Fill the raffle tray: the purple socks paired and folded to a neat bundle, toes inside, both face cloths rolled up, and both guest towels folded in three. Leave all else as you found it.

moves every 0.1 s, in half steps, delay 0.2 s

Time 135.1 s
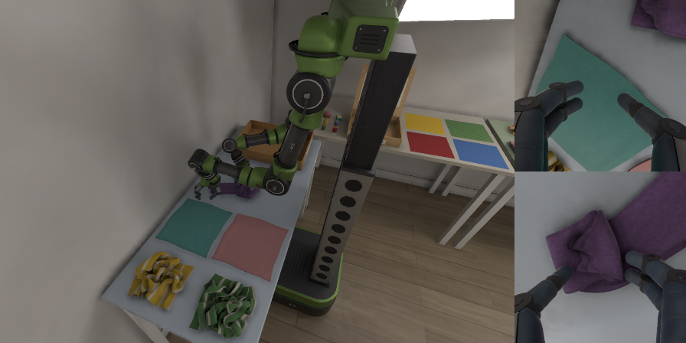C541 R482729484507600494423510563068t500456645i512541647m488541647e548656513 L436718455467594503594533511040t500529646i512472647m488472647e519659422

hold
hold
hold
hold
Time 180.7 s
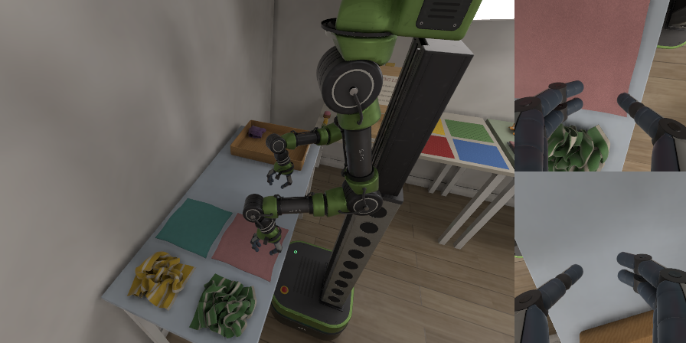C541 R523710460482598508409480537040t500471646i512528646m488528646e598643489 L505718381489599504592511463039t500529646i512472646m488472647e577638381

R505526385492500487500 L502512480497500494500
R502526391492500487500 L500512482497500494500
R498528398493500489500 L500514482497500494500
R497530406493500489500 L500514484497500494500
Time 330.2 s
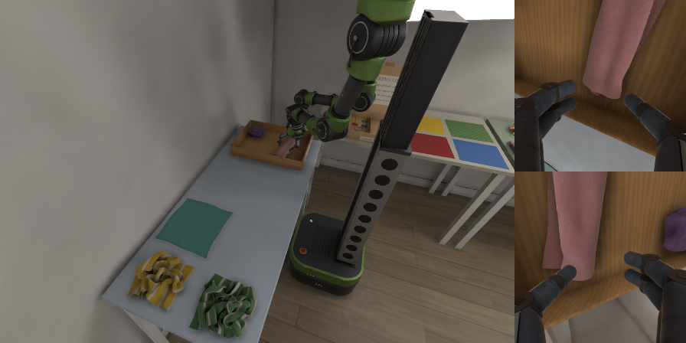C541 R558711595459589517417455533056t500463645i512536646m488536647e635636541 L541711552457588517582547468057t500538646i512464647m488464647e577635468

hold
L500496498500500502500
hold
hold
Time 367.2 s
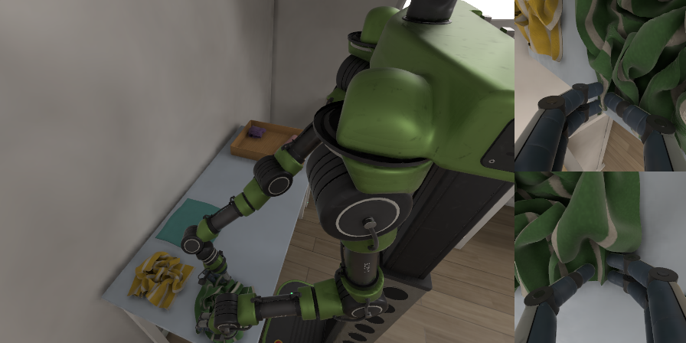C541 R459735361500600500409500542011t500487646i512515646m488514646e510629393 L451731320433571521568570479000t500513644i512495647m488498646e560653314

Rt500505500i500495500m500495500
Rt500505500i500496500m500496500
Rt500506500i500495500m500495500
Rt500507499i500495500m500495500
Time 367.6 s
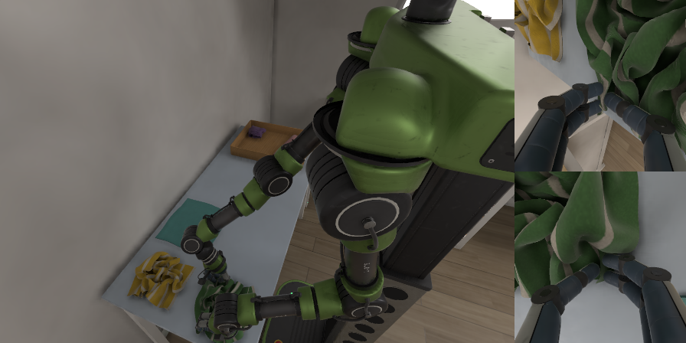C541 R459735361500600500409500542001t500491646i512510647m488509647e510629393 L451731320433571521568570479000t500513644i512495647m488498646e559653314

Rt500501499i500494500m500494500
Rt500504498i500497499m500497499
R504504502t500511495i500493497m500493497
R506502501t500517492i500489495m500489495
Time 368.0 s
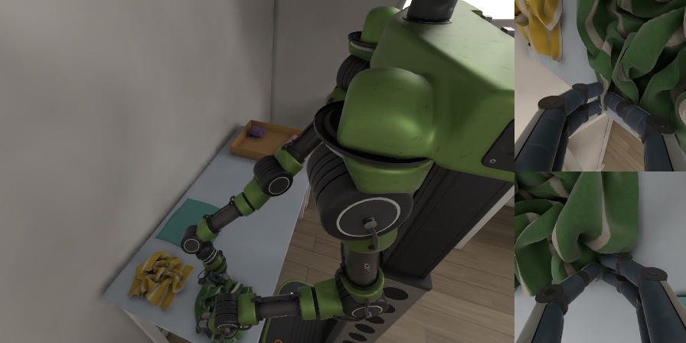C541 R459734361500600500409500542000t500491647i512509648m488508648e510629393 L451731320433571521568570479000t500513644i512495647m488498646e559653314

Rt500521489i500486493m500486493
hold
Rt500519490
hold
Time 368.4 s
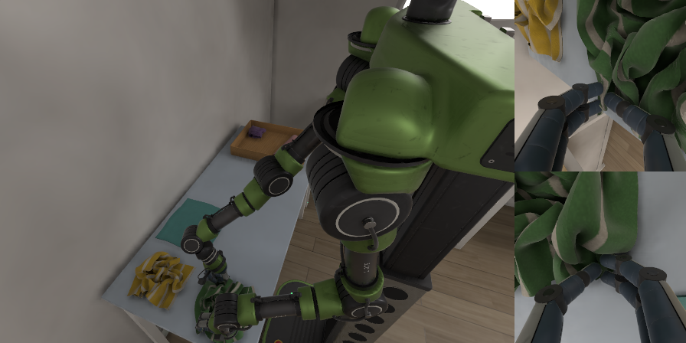C541 R460734361500600500409500542000t500493646i512508647m488506647e511630393 L451731320433571521568570479000t500513644i512495647m488498646e559653314

R504502500
hold
hold
L502500500
hold
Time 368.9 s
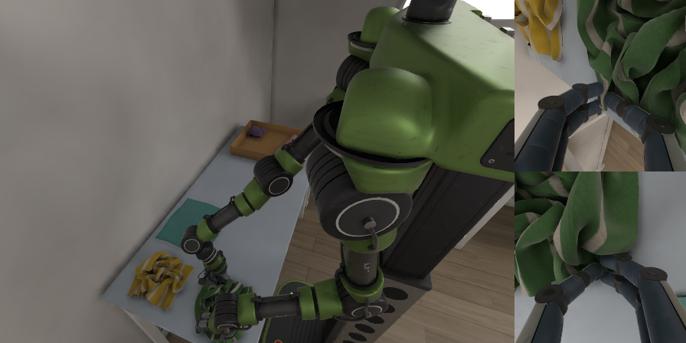C541 R460734361500600500409500542000t500494646i512508647m488506647e510630393 L451731320433571521568570479000t500513644i512495647m488498646e560653314

hold
R504502502
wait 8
R502500502500500504500 L500496502
R504494502503500508500 L498492502500502502500
R504484504505498511500 L496484504500504502500
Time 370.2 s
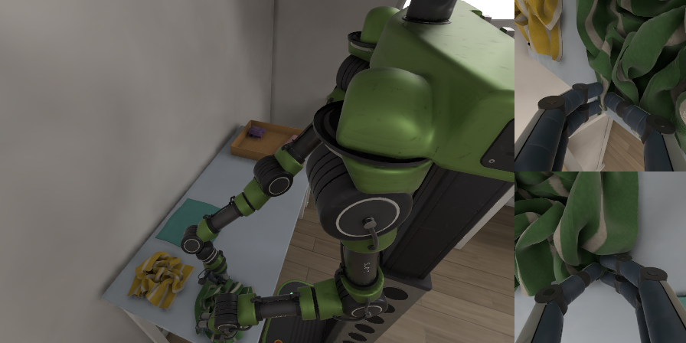C541 R460734361500600500409500542000t500494646i512508647m488506647e511630394 L451731320433571521568570479000t500513644i512495647m488498646e559653314

R507474507506496515500 L495480507
R510466513508496519500t500518491 L495474509500504502500
R512464519509496525500 L491470509500504502500
R513460527511496529500 L489466513500504502500
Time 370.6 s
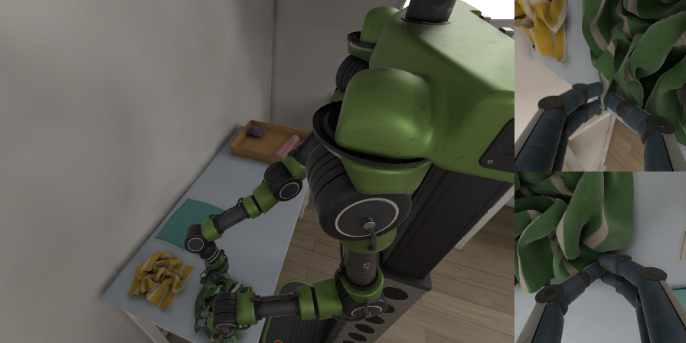C541 R460731362492600503409491540000t500495646i512507646m488507647e523640397 L450728321433571522567571478000t500513644i512495647m488498646e559653314

R514458535514496531500 L488464517500504502500
R515456543514496531500 L488460519500504502500
R515456547514498533500 L488460521500504502500
R515454547514498533500 L488456521
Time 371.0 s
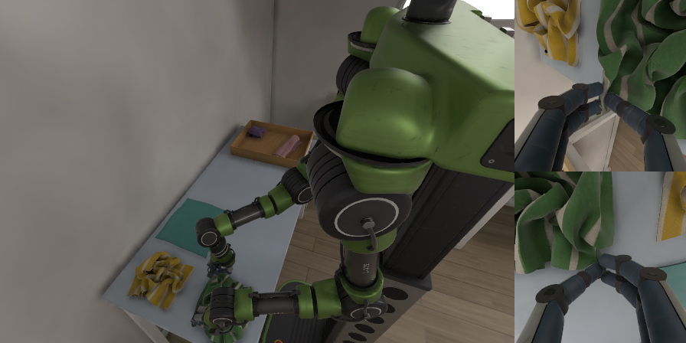C541 R461724368475596510411473537000t500495646i512507646m488507647e538649402 L448722323433570524566572476000t500513644i512495647m488498646e559653313

R515452543514498535500 L493456523502504502500
R514450539514498537500 L492452521502502504500
R516448536514500537500 L494452521502502504500
R516446536514500537500 L497448523500502504500
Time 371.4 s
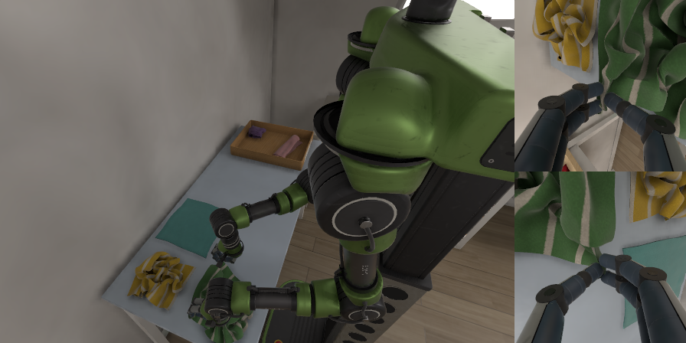C541 R463716375456588517418453533000t500495646i512507646m488507647e552654407 L446714327432569526564573475000t500513644i512495647m488498646e558653312

R514446535514500537500 L497448523500502504500
R512454531514500531500 L498454520500502504500
R509462523511502525500 L500464516
R506476513 L501478510502502502500
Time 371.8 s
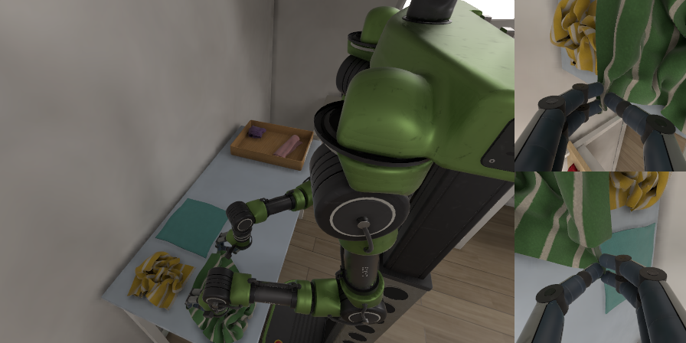C541 R465707381439576524430435528000t500495646i512507646m488507647e564656412 L445706331431567527562574475000t500513644i512496647m488498646e558653311

R505488506503500508500
hold
hold
hold
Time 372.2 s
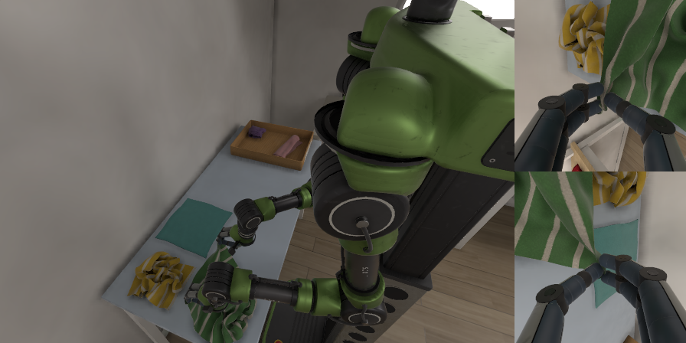C541 R465704383434571526434429526000t500495646i512507646m488507647e567657413 L445703332431567528562575475000t500513644i512496647m488498646e558653310

hold
hold
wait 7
R502492500e500494500 L502492500e500494498
R502478500e500480500 L502478500e500480498
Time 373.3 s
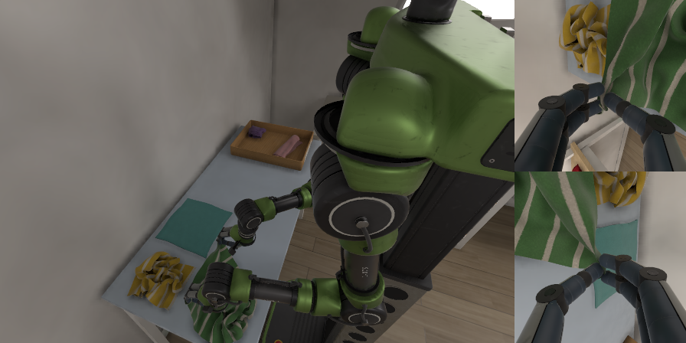C541 R465704383434571526434429526000t500495646i512507646m488507647e567657413 L445703332431567528562575475000t500512644i512496646m488498646e558653310

R502460500e500464500 L502460500e500464498
R502444500e500452500 L502444500e500452498
R502436500e500448500 L502436502e500448498
R502440500e500448500 L502438502e500448498
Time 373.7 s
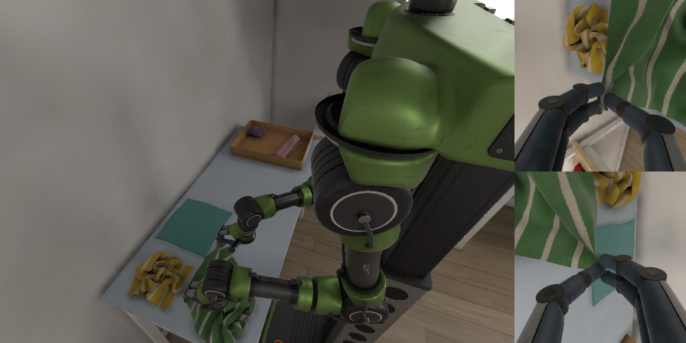C541 R465698383434571526434429526000t500495646i512507646m488507647e567652413 L445698332431567528562575475000t500512644i512496646m488498646e558648310

R502446502e500448500 L502444502e500448498
R502448502e500448500 L502448500e500448500
R502454502e502448500 L502454500e500448500
R502466500e502454500 L502466500e500454500
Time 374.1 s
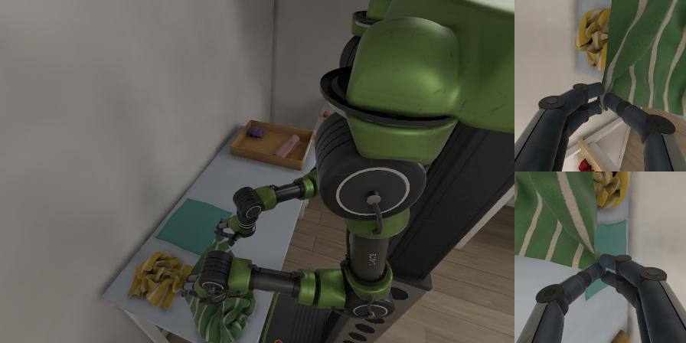C541 R465689383434571526434429526000t500495646i512507646m488507647e567643413 L445688332431567528562575475000t500512644i512496646m488498646e558639310

hold
hold
hold
hold
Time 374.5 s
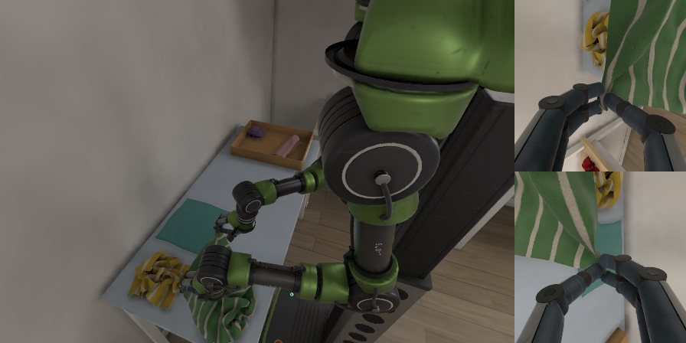C541 R465685383434571526434429526000t500495646i512507646m488507647e567637413 L445684332431567528562575475000t500512644i512496646m488498646e558634310

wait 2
R504496502500500502500 L504496500
R504482504503500506500 L504482502500500504500
R505462507503500510500 L503462506503498508500
R504436514506500517500 L503436512504498514500
R504414520509500523500 L504418518506500517500
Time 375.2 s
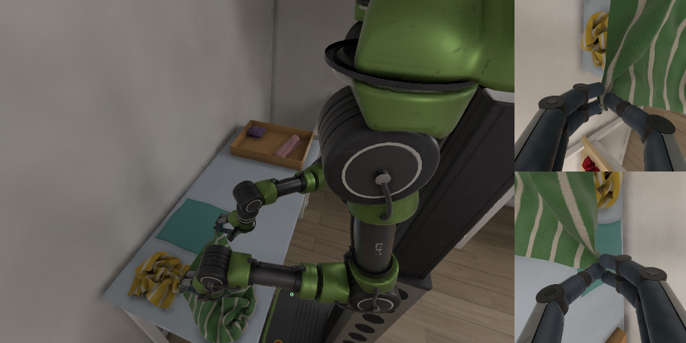C541 R465683383433570526435428526000t500495646i512507646m488507647e568637414 L445683332430566528561575475000t500512644i512496646m488498646e559633310

R505404524511500527500 L504406522508500521500
R505400528511502527500 L503402526508500521500
R504400532511502527500 L501402528509500523500
R502402536511502525500 L500404532509500523500
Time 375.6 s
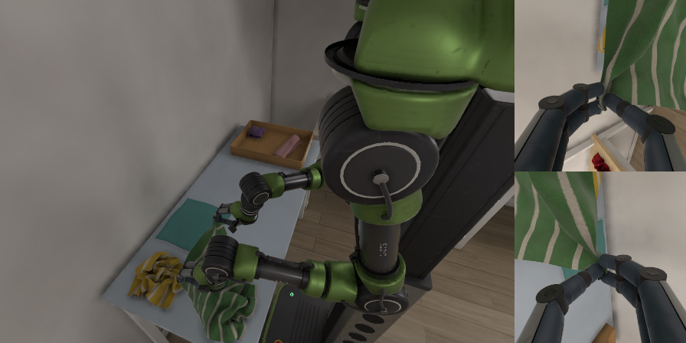C541 R466669387425559529445419522000t500495646i512507646m488507647e572637416 L445669335424557530553582479000t500512644i512496646m488498646e563632308

R501404540511500523500 L498404536508500521500
R499404546509500523500 L497404541508500521500
R498406551509500523500 L495406547508500521500
R498408555509500523500 L496408553508500521500
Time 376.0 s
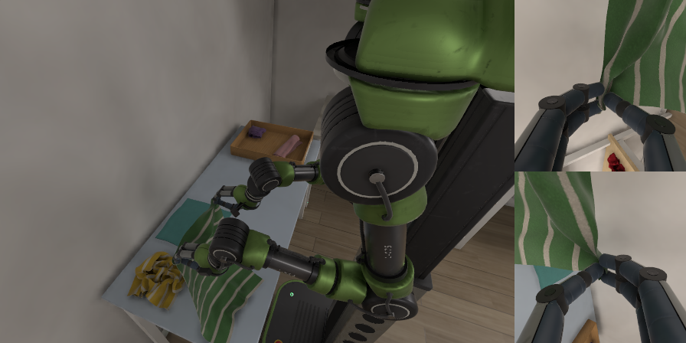C541 R465652393417546533457411517000t500495646i512507646m488507647e576637418 L445652341417546532543589483000t500512644i512496646m488498646e564631305

R499414559508502521500 L498414557508500521500
R501420564508502519500 L499418561508500521500
R504426570508502519500 L502426566508502519500
R507430576508500517500 L504430572508502517500
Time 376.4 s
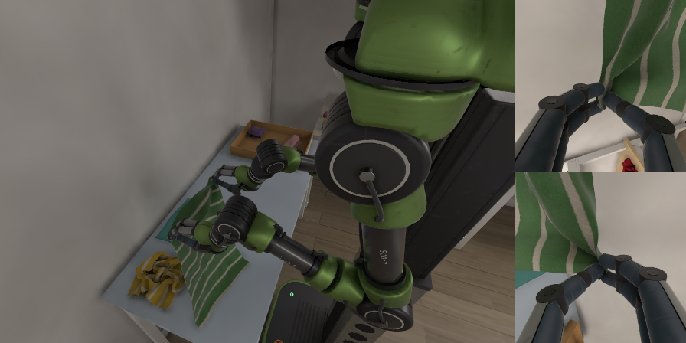C541 R465636402412534534469406513000t500495645i512507646m488507647e579637419 L444636350412534534532594487000t500512644i512496646m488498646e560632301

R507436582508500517500 L507436580506502515500
R510440585506500515500 L508440586506500515500
R511452577506502513500 L509452577506500513500
R509464561505502511500 L507466562505500511500
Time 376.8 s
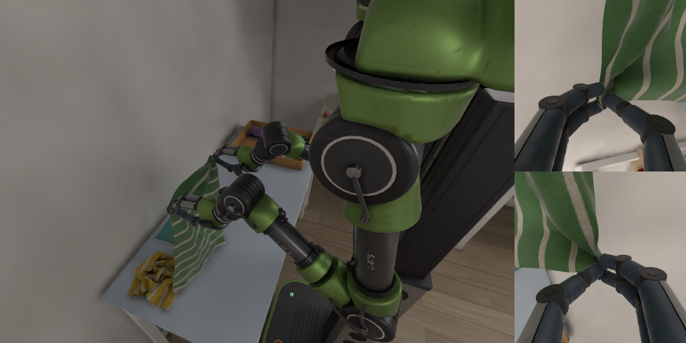C541 R465624415409523535478403509000t500495645i512507646m488507647e584637420 L444625362410524535522597491000t500512644i512496646m488498646e551634299

R506478538 L506480538
hold
hold
hold
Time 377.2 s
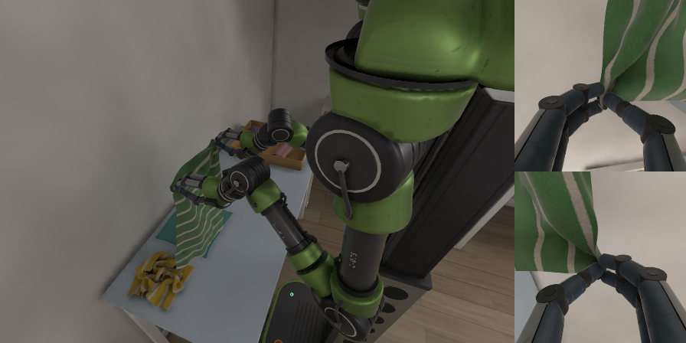C541 R466619425409518536484402506000t500495645i512507646m488507647e587636419 L445619372408518536516598493000t500512644i512496646m488498646e545636300

hold
L502498500
hold
hold
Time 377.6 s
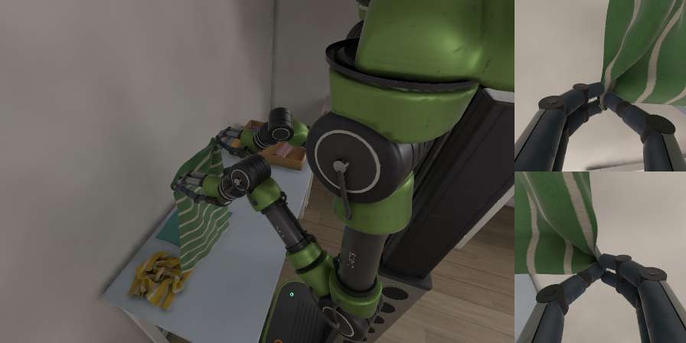C541 R467618426409517537484401506000t500495645i512507646m488507647e587636419 L445619372408517536516598494000t500512644i512496646m488498646e545636300

R500500498
hold
hold
hold
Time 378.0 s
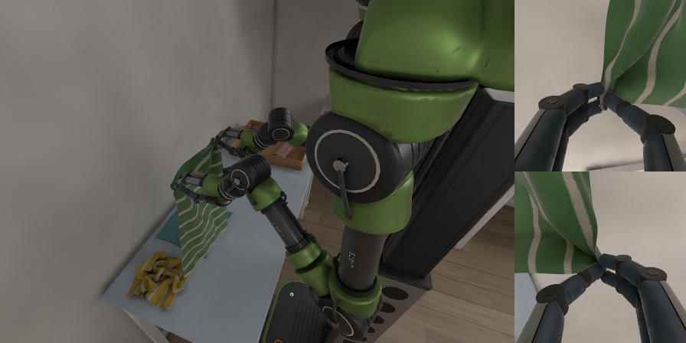C541 R466619426409517537484401506000t500495645i512507646m488507647e587636419 L445619372408517536516598494000t500512644i512496646m488498646e545636300

hold
hold
hold
hold
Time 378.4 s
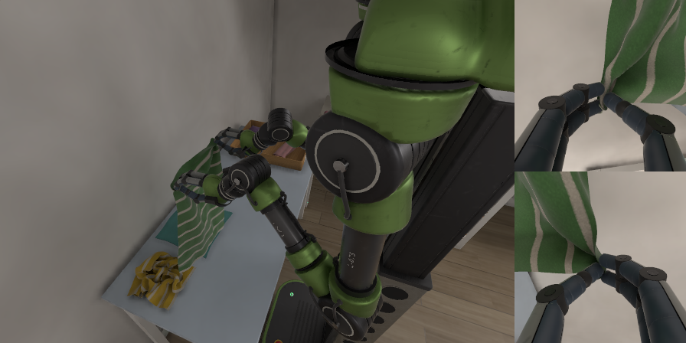C541 R466619425409517537484401506000t500495645i512507646m488507647e587636419 L445619372408517536516598494000t500512644i512496646m488498646e545636300

hold
hold
hold
hold
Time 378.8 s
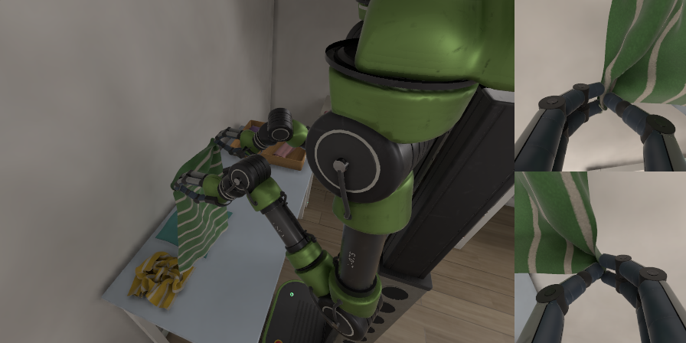C541 R466619425409517537484401506000t500495645i512507646m488507647e587636419 L445619372408517536516598494000t500512644i512496646m488498646e545636300

hold
hold
hold
hold
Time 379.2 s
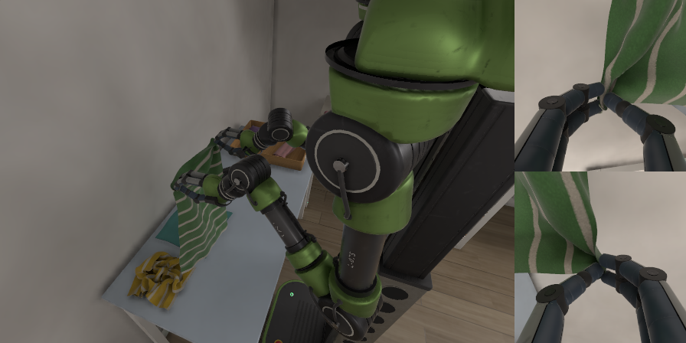C541 R466619425409517537484401506000t500495645i512507646m488507647e587636419 L445619372408517536516598494000t500512644i512496646m488498646e545636300

hold
hold
hold
hold
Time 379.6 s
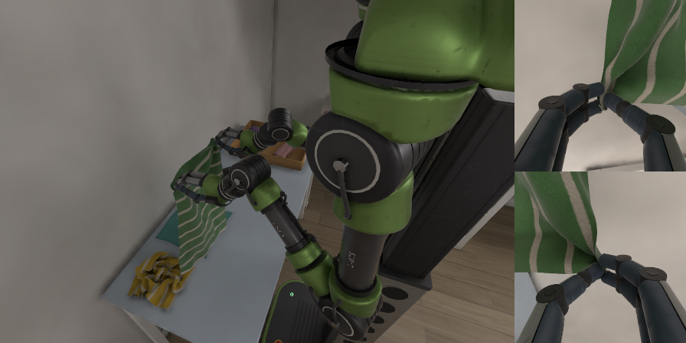C541 R466619425409517537484401506000t500495645i512507646m488507647e587636419 L445619372408517536516598494000t500512644i512496646m488498646e545636300

hold
hold
hold
hold
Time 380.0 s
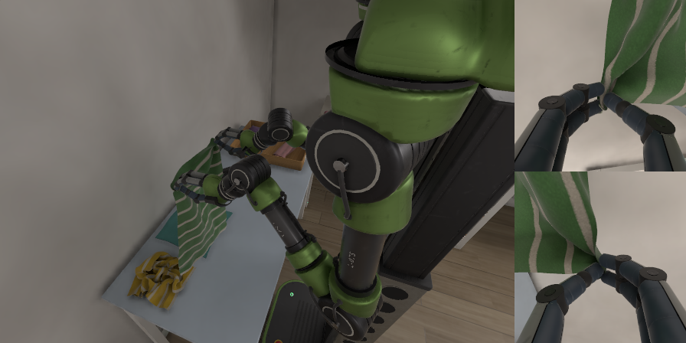C541 R466619425409517537484401506000t500495645i512507646m488507647e587636419 L445619372408517536516598494000t500512644i512496646m488498646e545636300

hold
hold
hold
hold
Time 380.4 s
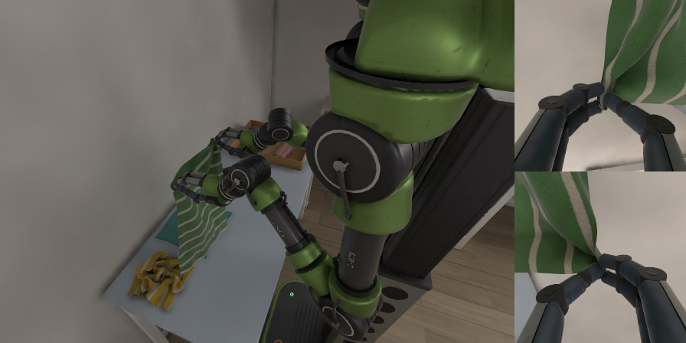C541 R466619425409517537484401506000t500495645i512507646m488507647e587636419 L445619372408517536516598494000t500512644i512496646m488498646e545636300

hold
B499499500
B497494500
B493486500
B489478500
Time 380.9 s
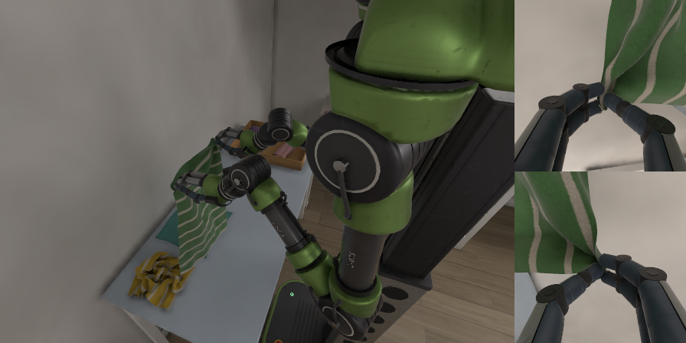C541 R467619426409517537484401506000t500495645i512507646m488507647e588636420 L445619373408517536516598494000t500512644i512496646m488498646e546636301

B485471500
B481463500
B477457500
B474452499
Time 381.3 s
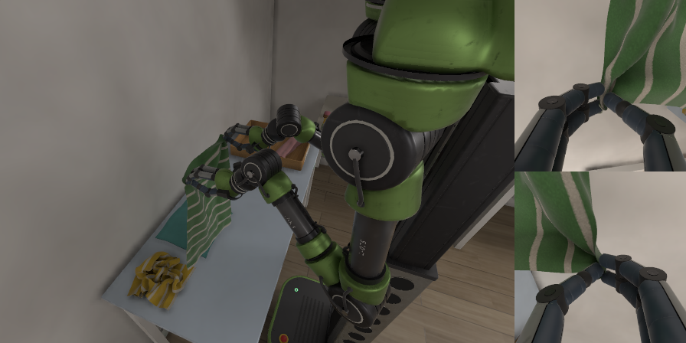C541 R477619435409517537484401506000t500495645i512507646m488507647e599636429 L456619382408517536516598494000t500512644i512496646m488498646e556636310

B472447499
R502498500 B471444500
B470442500
B469440500
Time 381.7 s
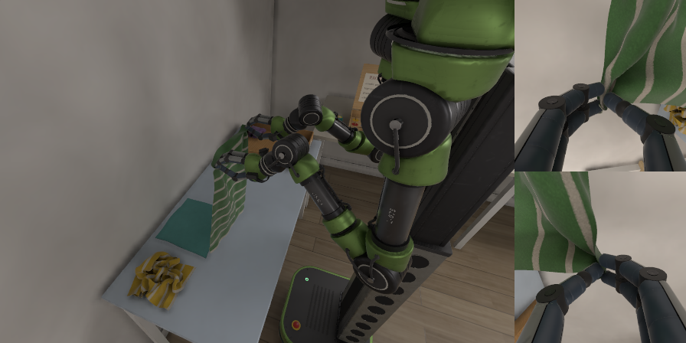C541 R497619452409517537484401506000t500495645i512507646m488507647e618636446 L476619399408517536516598494000t500512644i512496646m488498646e576636327

B468439500
B469440499
B470442499
B471446500
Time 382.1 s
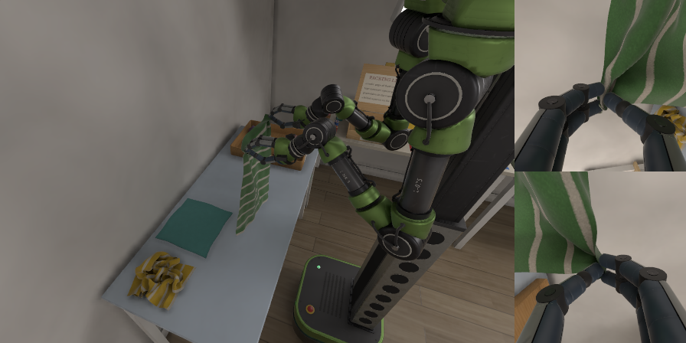C541 R520619473409517537484401506000t500495645i512507646m488507647e641636466 L499619420408517536516598494000t500512644i512496646m488498646e598636347

B473450500
B476454500
B479460500
B483467500
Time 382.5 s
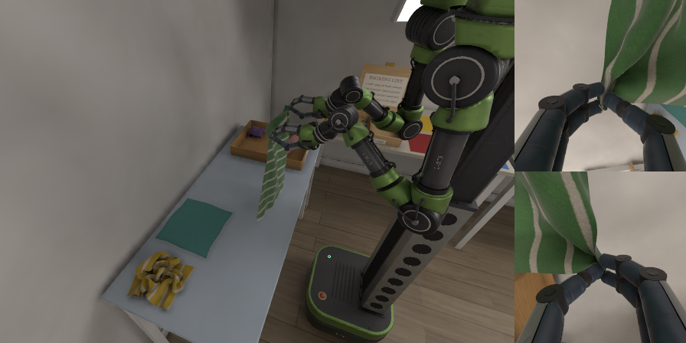C541 R540618490409517537484401506000t500495645i512507646m488507647e660636482 L519618437408517536516599493000t500512644i512496646m488498646e618636364

B487474500
B490481500
B494489500
hold
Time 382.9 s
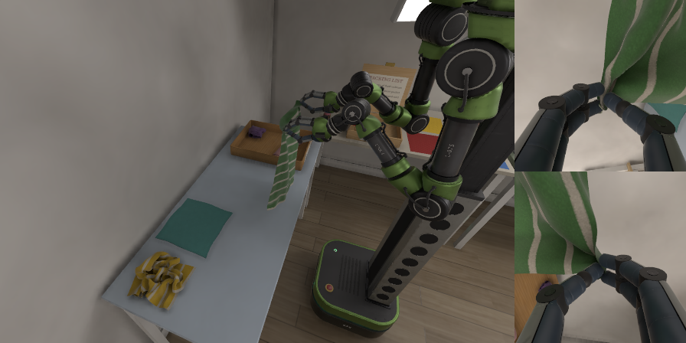C541 R550618499409517537484401506000t500495645i512507646m488507647e670636491 L529618446408517536516599493000t500512644i512496646m488498646e628636373

hold
hold
hold
hold
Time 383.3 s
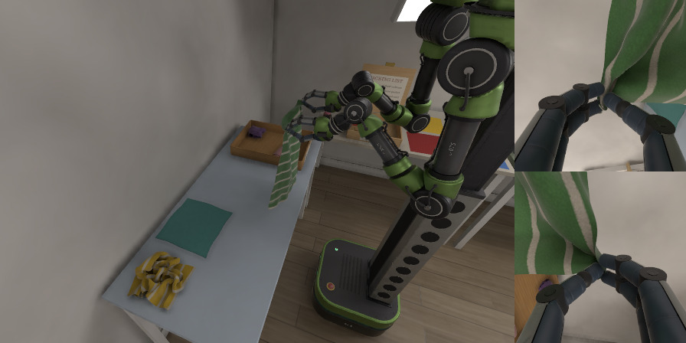C541 R550619498409517537484401506000t500495645i512507646m488507647e671636492 L529619445408517536516598494000t500512644i512496646m488498646e629636373

hold
hold
hold
hold
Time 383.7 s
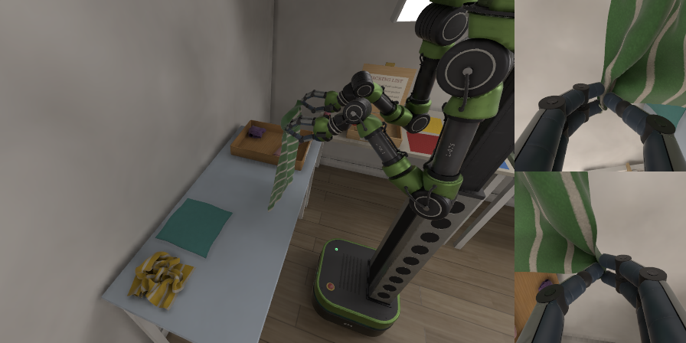C541 R551619499409517537484401506000t500495645i512507646m488507647e671636492 L529619446408517536516598494000t500512644i512496646m488498646e629636373

hold
hold
hold
hold
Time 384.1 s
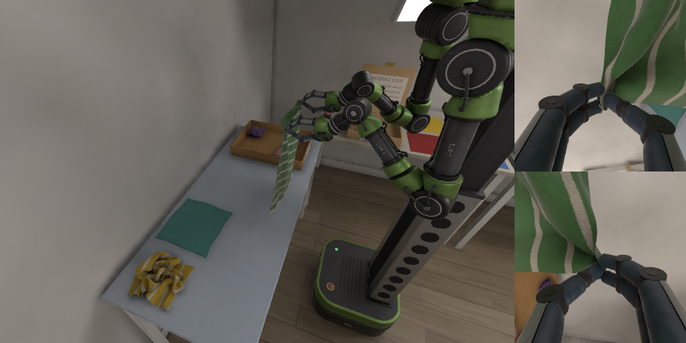C541 R550619499409517537484401506000t500495645i512507646m488507647e671636492 L529619446408517536516598494000t500512644i512496646m488498646e629636373

B494500500
B480499499
B465498499
B455497499
